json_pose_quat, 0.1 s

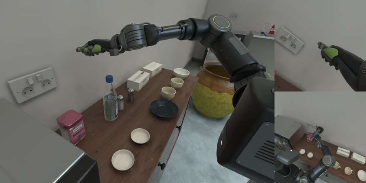R 635 -27 307, 45 9 -89, 89 -3 45, 0, tips 61 87 74, 25 64 83, 5 66 87, -14 62 83, -33 56 72. Camera 211 369 527, 39 -75 -54, -86 -50 6
{"arm": {"position": [0.635, -0.027, 0.307], "rotation": [0.129, 0.688, 0.686, 0.199], "gripper": 0.000, "thumb": [0.061, 0.087, 0.074], "index": [0.025, 0.064, 0.083], "middle": [0.005, 0.066, 0.087], "ring": [-0.014, 0.062, 0.083], "little": [-0.033, 0.056, 0.072]}}

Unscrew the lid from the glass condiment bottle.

{"arm": {"position": [0.626, -0.039, 0.300], "rotation": [0.122, 0.769, 0.608, 0.155], "thumb": [0.061, 0.086, 0.074], "middle": [0.005, 0.065, 0.087], "ring": [-0.014, 0.061, 0.083]}}
